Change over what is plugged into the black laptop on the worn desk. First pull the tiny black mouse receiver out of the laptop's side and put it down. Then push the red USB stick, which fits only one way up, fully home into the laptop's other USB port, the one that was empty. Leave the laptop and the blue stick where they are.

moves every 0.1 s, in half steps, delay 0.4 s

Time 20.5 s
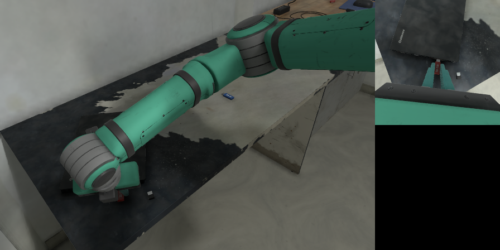C539 R448646362493588546599500516017e530560384

R501500506
R500502510
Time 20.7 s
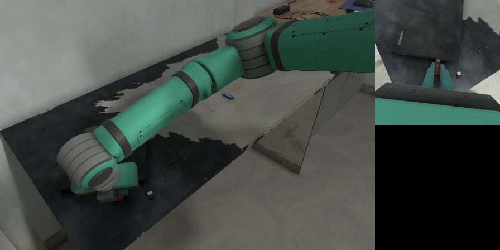C539 R448646362494589546599500513017e530560383

R499502514
R499504516504500499500
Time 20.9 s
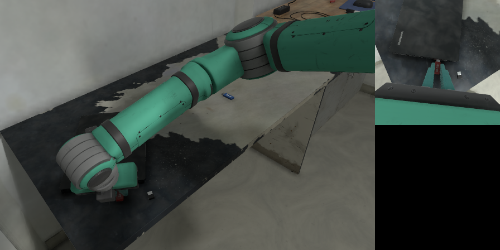C539 R448646363494588546599501512017e530561383

R498504518
R499502516
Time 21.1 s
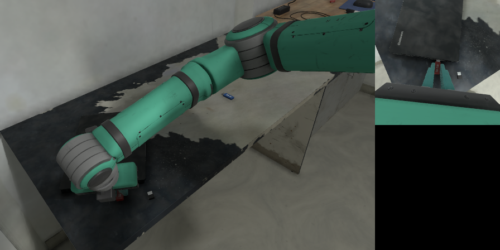C539 R448646363494588547599501512017e530561383

hold
hold
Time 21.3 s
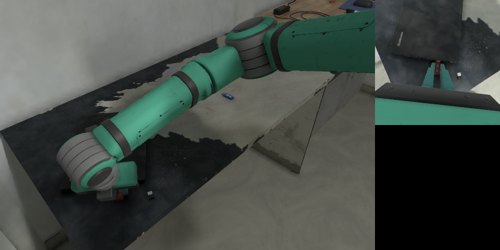C539 R447646363494588547599500512017e530560383

R499502504500502500500
R500500500
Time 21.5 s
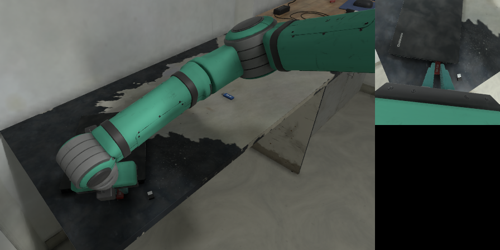C539 R447646364494588548599500513017e529560383

R500500498500500502500
R501498496
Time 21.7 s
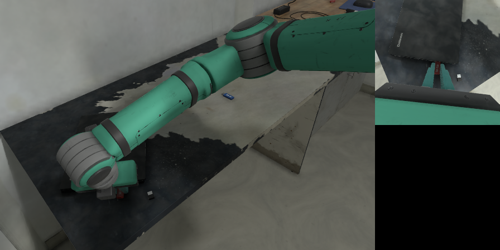C539 R447646365494588547599500512017e530560383

hold
hold
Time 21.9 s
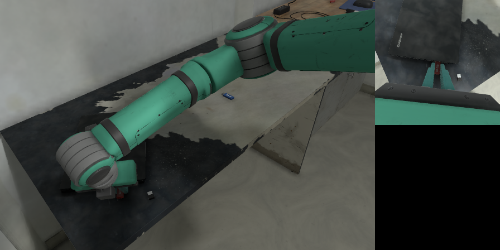C539 R447646365495588547599500512017e530560383

R500498498500500498515
R500494500
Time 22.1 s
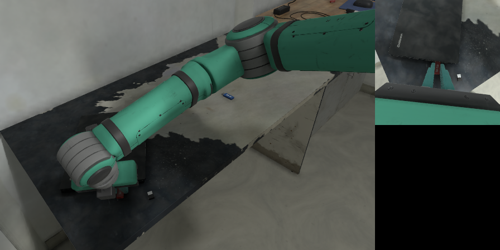C539 R447646365494588547599501512017e530560383

R503474496
R506452491500500500528
R514432482e501466515
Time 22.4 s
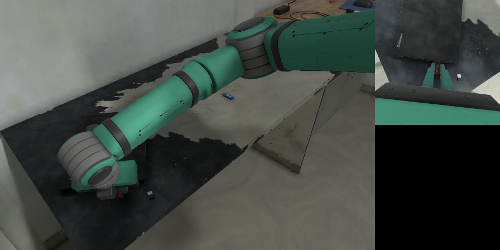C539 R447646365494588547599501512017e530560383

R521420478e503460517
R525420474e501452516
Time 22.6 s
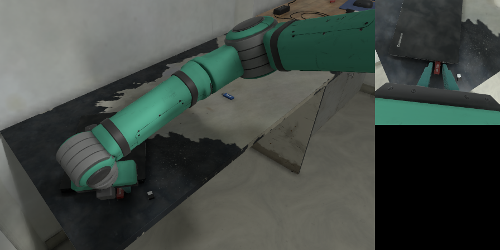C539 R447646365494588547599500512032e530560383

R525426476e493432515
R520444482e492438511
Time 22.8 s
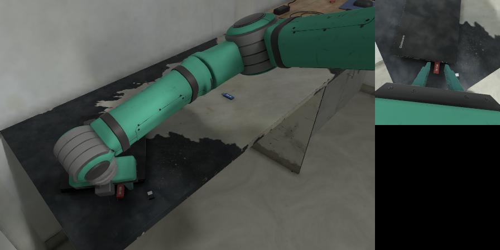C539 R448641363494588547599500512059e530558384

R513464488e493452505
R507482493e495472503
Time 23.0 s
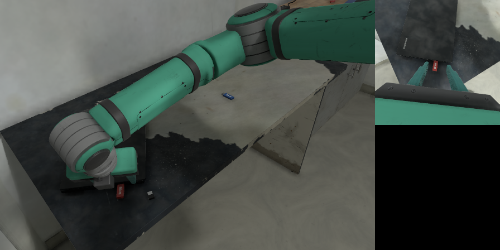C539 R450632361494588547599501512060e530554386

Re498490502
hold
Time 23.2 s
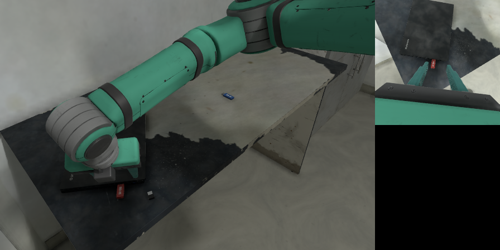C539 R453624358493588547599501512060e530547388

hold
hold
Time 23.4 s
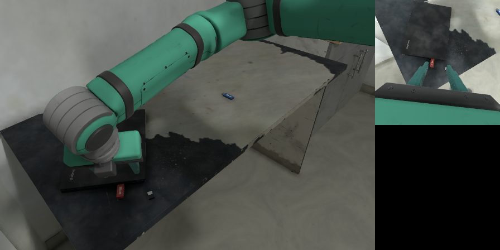C539 R455619357494588547599501512060e529541389

hold
R498500500
